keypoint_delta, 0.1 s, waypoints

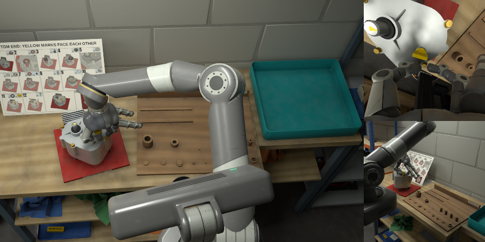R -217 1274 753, 0 100 -1, 84 1 55, 12, tips 0 -19 158, 30 123 158, 0 16 160, -30 125 157. Base. Camera 1441, 4 84 54, 100 -4 0

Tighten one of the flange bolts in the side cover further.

R500504500504499502495499499t500501499i500500500m500500500r500500499 B500500499
